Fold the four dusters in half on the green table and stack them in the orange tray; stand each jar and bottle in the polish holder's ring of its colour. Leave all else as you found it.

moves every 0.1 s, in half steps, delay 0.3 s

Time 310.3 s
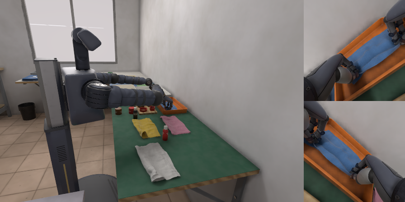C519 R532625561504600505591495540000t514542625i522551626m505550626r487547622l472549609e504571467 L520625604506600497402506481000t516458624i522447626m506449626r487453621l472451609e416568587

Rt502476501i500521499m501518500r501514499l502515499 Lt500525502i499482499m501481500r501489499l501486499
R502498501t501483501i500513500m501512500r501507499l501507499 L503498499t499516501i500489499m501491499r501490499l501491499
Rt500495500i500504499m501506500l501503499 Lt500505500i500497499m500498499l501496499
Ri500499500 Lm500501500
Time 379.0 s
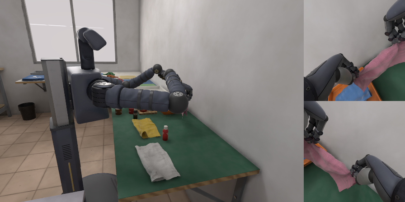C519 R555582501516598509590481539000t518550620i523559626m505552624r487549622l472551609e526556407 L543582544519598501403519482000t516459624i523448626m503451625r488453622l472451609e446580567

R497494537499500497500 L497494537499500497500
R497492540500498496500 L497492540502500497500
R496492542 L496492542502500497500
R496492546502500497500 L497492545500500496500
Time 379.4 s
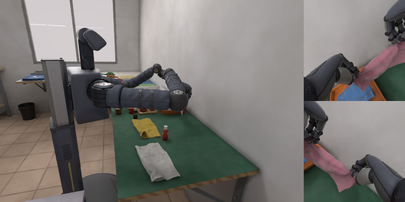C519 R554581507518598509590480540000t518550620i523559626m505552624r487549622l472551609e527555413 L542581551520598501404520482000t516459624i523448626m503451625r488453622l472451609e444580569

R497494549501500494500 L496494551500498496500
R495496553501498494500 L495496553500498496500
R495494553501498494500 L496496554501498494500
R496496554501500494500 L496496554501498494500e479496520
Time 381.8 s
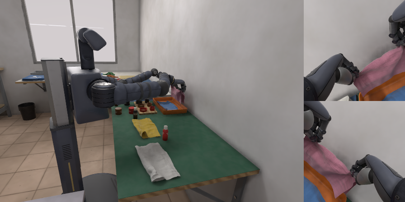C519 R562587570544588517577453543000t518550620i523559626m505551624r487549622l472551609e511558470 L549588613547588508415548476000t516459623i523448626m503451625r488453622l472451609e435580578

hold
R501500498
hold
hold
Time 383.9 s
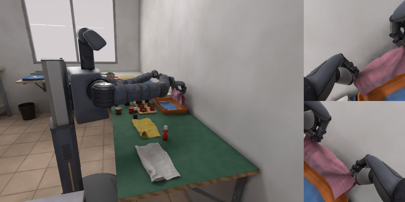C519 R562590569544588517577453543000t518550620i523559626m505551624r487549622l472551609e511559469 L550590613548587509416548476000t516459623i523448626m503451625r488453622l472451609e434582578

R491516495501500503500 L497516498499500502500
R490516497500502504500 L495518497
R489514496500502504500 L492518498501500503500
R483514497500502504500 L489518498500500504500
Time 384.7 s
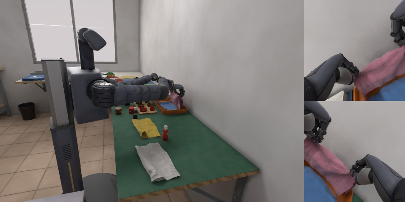C519 R557597568540590516580457542000t518550620i523559626m505551624r487549622l472551609e512563468 L547598612544589508414545476000t516459623i523448626m503451625r488453622l472451609e432585578

R481514496499500506500e502500497 L481516496499502506500
R482514494498502508500e500504500 L480514495499502509500
R481514493498502508500 L481512493499502509500
R480512495498500508500 L481512493498502508500
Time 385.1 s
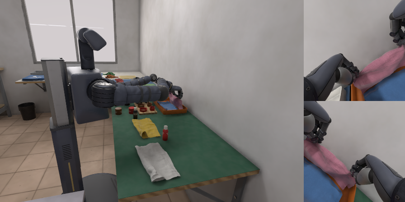C519 R554601567536592515582461542000t518550620i523559626m505551624r487549622l472551609e512564468 L544602611540591506411541477000t516459623i523448626m503451625r488453622l472451609e429587579

R481512493498502508500 L480512495498502508500
R481512493498502508500 L480512495498500508500
R478514494498502508500 L478512494498500508500
R479512492498502508500 L478512494498502508500
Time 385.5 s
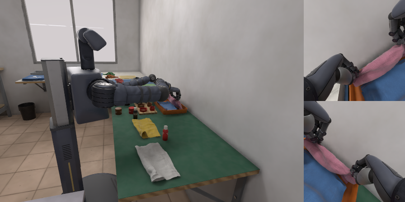C519 R549604566530594513585467542000t518550620i523559626m505551624r487549622l472551609e512565467 L539605610534594505409535478000t516459623i523448626m503450625r488453622l472451609e427588580

R480512495499500509500 L478512494499502509500
R480512495500500507500 L479512492499502509500
R481514493499502506500 L481512493498502508500
R481514493498502508500 L480512495498502508500
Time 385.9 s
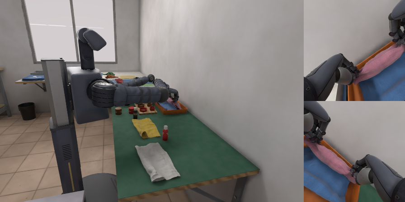C519 R544607564525596511587473541000t518550620i523559626m505552624r487549622l472551609e512566467 L534608609529596503407529478000t516459623i523448626m503450625r488453622l472451609e423589581

R480514495498500508500 L480512495498502508500
R480514495499500506500 L480512495498500508500
R482514494499502506500 L481512493498500508500
R482514494497502505500 L481512493498502508500e486498508
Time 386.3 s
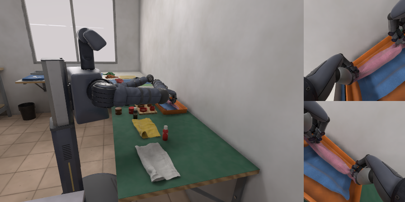C519 R540610563519598510589479540000t518550620i523559626m505552624r487549622l472551609e512568466 L529611607523597502405523479000t516458623i523448626m503450625r488453622l472451609e421590582

R482514494497500505500 L480512495498502508500
R481514496499500506500 L481510496499502506500
R484512495499502506500 L484512495499500506500
R484512495499500506500 L484514495498500508500
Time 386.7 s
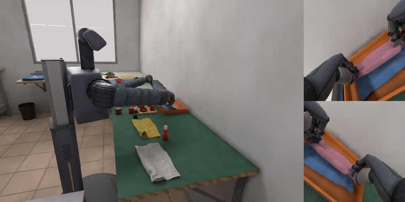C519 R536613562515598508590483540000t519550620i523559626m505552624r487549622l472551609e512570466 L525614606517599500403517480000t516458623i523448626m503450625r488453622l472451609e418590584

R484512495499500506500e501500498 L484514495498500508500
R487512495499500506500 L486512496499500506500
R487512495499500506500 L486512496499500506500
R489512496499500506500 L487512495
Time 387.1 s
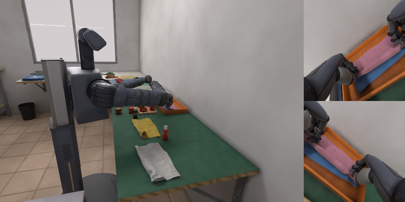C519 R531617561510599507591488540000t518551620i523559626m505552624r487549622l472551609e512571466 L520617605511599498403511480000t516458623i523448626m503450625r488453622l472451609e416591584

R488510497497500505500 L490512497500500504500
R489510498498500503500 L492512498
R490512497500500504500 L494510499499500502500
R493510496 L494510499499500502500
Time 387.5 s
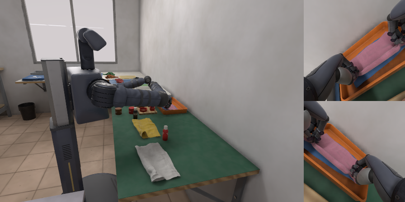C519 R528619560506600506591493540000t518551620i523559626m505552624r487549622l472551609e512572466 L518620604508600498402507480000t516458623i523448626m503450625r488453622l472451609e415592585

R494508499499500502500 L495510497
R496506500 L497508498499500502500
hold
hold
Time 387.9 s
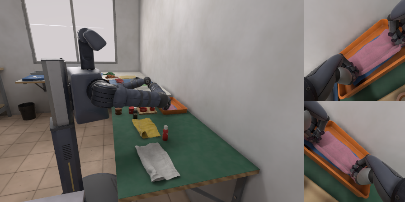C519 R527621559504600506592494540000t519551620i523559626m505552624r487549622l472551609e511574466 L516622603506600497402506480000t516458623i523448626m503450625r488453622l472451609e414593584

hold
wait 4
R503500502 L502500501
R508502502 L506502501
R512504503 L510502503
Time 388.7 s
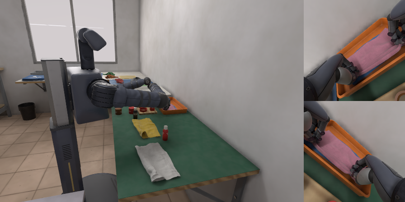C519 R526622559503600505592495540000t519551620i523559626m505552624r487549622l472551609e511574466 L516623603506600497402505480000t516458623i523448626m503450625r488453622l472451609e414593584

R514504504 L510504503
R514504504 L509504501
R512504503 L506502501
L503502502
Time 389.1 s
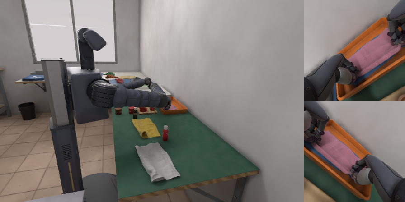C519 R529623560503600505592495540000t519551620i523559626m505552624r487549622l472551609e511574466 L518623604506600497402505480000t516458623i523448626m503450625r488453622l472451609e416593584

hold
hold
hold
Rt502525484i496476489m499493496r500502500l500502500 Lt505465479i495525487m502509495r500498500l500498500
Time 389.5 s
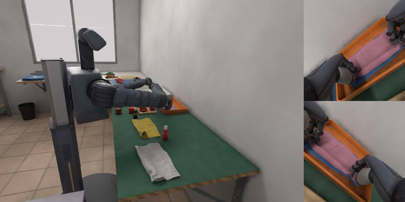C519 R530623560503600505592495540000t519551620i523559626m505552624r487549622l472551609e511574466 L519623604506600497402505480000t516458623i523448626m503450625r488453622l472451609e417592583

Rt499506496i497490495m499503499r500509500l498509501 Lt502484492i498506497m501497499r499491501l498491501
Rt497482504i498506499m499515501r499521502l499518500 Lt499510500i499489499m500484500r499481501l499480501
Rt497473505i498511499r500517500l500515500 Lt499519502i499483500r500480500l500479500
Rt497468505i499511499m500518501r501509499l501510499 Lt499523502i498480499m500482500r501485500l502486499
Rt499481502m500509501r501505498l501507499 Li499488499m500490500r501492499l501493499
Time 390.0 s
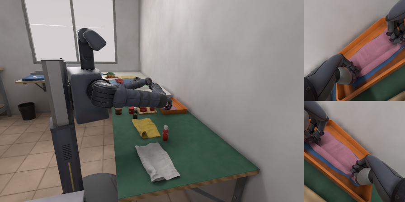C519 R530623560503600505592495540000t517550619i522561626m504555624r487558622l471559610e511574466 L519623604506600497402505480000t516457622i522445626m504445625r487445622l471443610e417592583

Rt500494500i500503500m500504500 Lt500507500i499497499m500495500l501497500
Rt500501500 Lt501500500m500500501
Ri500499501 Lt500498500
hold
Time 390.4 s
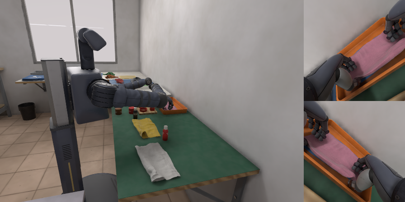C519 R530623560503600505592495540035t515521624i521571625m504571625r488570621l472572609e511574466 L519624604506600497402505480036t515479624i521428625m504429625r488429622l472427609e417592583

R500498500t500501500i500499500
L500498500
hold
hold
R500496500 L500496500
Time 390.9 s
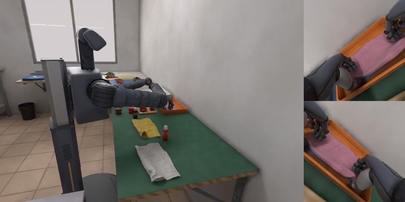C519 R530623560503600505592495540033t515523624i521570625m504571625r488571621l472573609e511574466 L519623604506600497402505480033t515477624i521429625m504430626r488429621l472427609e417592583

R500494500 L500494500
R500490500 L500490500
R500488500 L500488500
R500488500 L500486500
R500486500 L500486500
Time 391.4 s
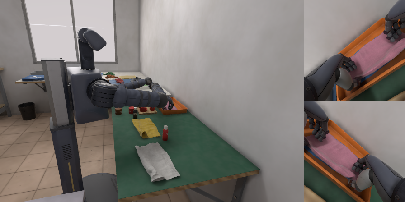C519 R530622560503600505592495540032t515523624i521570625m504571625r488571621l472573609e511574466 L519622604506600497402505480033t515477624i521429625m504430626r488429621l472427609e417592584

R500484500 L500486500
R500484500 L500486500
R500488500 L500488500
hold
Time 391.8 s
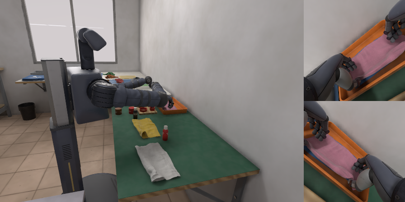C519 R530619561503600505592495540032t515523624i521570625m504571625r488571621l472573609e511572467 L519620604506600497402505480033t515477624i521429625m504430626r488429621l472427609e417591584

hold
hold
R503500499501500503500t500497500i500503500m500502500r500503500l501503500 L503500499501500503500t500502500i500498500m500497499r500498500l500498500
R504502500499500506500t500496500i500505500m500504500r500505500l501504500 L504500500500500504500t500505500i500495500m500495499r500495500l500495500
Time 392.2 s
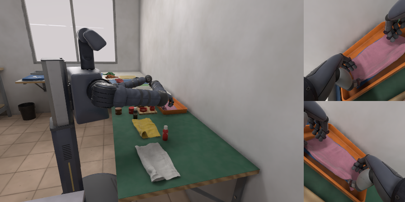C519 R530617561503600505592495540032t515523624i521570625m504571625r488571621l472573609e511572467 L519618604506600497402505480033t515477624i521429625m504430626r488429621l472427609e417590584

R508502502498500508500t500494500i500506500m500506500r500506500l500506500 L509500501499500506500t500506500i500495500m500494500r500495500l500495500
R509502505498500508500t500497500i500503500m500504500r500503500l500503500 L509502501498500508500i500496500r500496500l500496500
R509502505498500508500t500493500i500506500m500506500r500506500l500505500 L511502502498500508500t500506500i500495500m500495500r500495500l500495500
R508502502498500508500t500497500i500503500m500503500r500503500 L510504503498500508500t500504500
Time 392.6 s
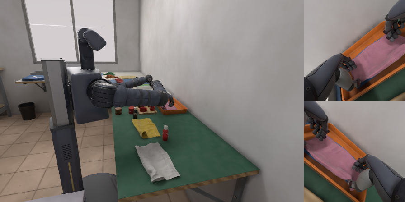C519 R531617561500600504592499540040t515520624i521574625m504574625r488575621l473577609e511571467 L520618604503600496402502480041t515481624i521425625m504425625r488425622l472423610e420589584

R508502502498500511500t500492500i500508500m500507500r500508500l500507500 L511504502497500510500t500507500i500493500m500493500r500493500l500493500
R508504502498500511500t500497500i500503500m500503500r500503500l500503500 L509504501498500511500t500503500i500497500m500497500r500497500l500497500
R508504502497500510500t500493500i500507500m500507500r500507500l500507500e496486511 L509502501498500511500t500506500i500494500m500494500r500494500l501497500
R507504504497500510500t500497500i500502500m500503500r500503500l500503500e495482513 L508504502497500510500t500503500i500497500m500497500r500497500l500498500
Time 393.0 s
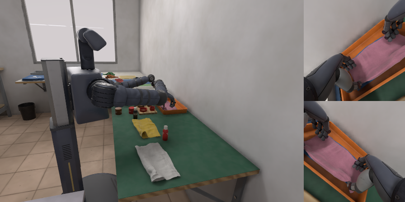C519 R533618562492600503592506540051t515514624i521580625m504580625r488580621l473582609e510571469 L522619605496600494402495480052t515486624i521420625m504420625r488420622l472417610e425586582

R505504503497500510500t500493500i500506500m500506500r500506500l500506500e494486510 L506504501497500510500t500506500i500494500m500494500r500494500l500494499
R504506500497500512500t501497500i500503500m500503500r500503500l500502500 L504504500498500511500t500503500i500497500m500497500r500497500l500496499
R506504501497500512500t501494500i500506500m500505500r500505500l501503500e493488512 L506502501498500511500t500506500i500495500m500495500r500495500l500496499
R506504501497500510500l500503499 L506504501498500511500t500503500i500497500m500497500r500497500
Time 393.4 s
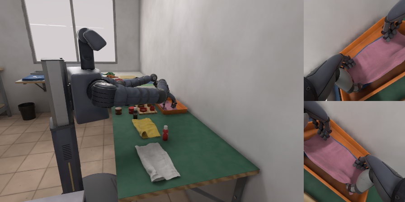C519 R534619562485599500591514540062t514508625i521585625m504586625r488586621l472588609e508568471 L523620605488599492403487480062t515492624i521415625m504414625r488414622l472412609e431582580

R505502503497500510500t500496500i500504500m500504500r500504500l500503499 L506504501497500510500t501504500i500496500m500496500r500496500l500496499
R503504502497500510500t500497500i500503500m500503500r500503500l499504498e488488512 L503504502497500510500t501503500i500497500r500497500
R502504501498500508500l500503499 L503504499498500508500m500497500r500497500
R503504499498500508500m500502500 L503502499499500506500t500502500i500498500l500498499
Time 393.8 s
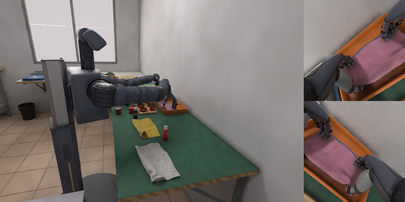C519 R535620563476597498589523539073t515503625i521591625m504591625r488591621l473592608e506567475 L524620605480597490404478480072t515496624i521410625m504410625r488409622l472408608e438577577

R502502501499500506500t500499500r500501500 L502502501500500507500
R500502500500500504500 L500502500499500506500
hold
R501502498499500502500 L501500498
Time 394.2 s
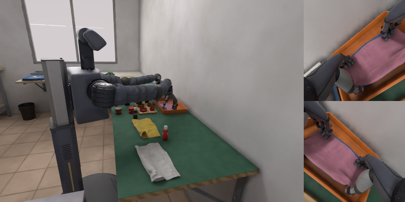C519 R535621563470595496587529539078t515500625i521593625m504593625r488593621l472595607e504565477 L524621605474596488406472481078t515499624i521407625m504407625r488407622l473408608e443572574

R500500500
hold
hold
hold
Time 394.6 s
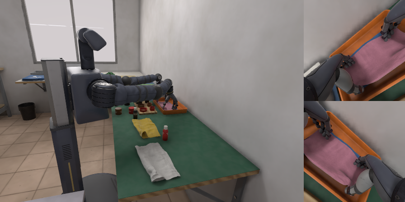C519 R535621563469595496587531539078t515500625i521593625m504593625r488594621l472595607e503565478 L524622605473596487406471481078t515499624i521407625m504407625r488407622l473408608e444571573

R500500500
R500502500 L500502500
hold
R500502500i500501500 L500502500t500501500r500499500
Lm500499500
Rt500499500i500502500m501502500r500502500l500501499 L500502500t500502500i500498500m500498500r500498500l499496498
hold
Rt500497500i500503500m501504500r500503500l500503499 Lt500503500i500497500m501495500r500497500l499494498
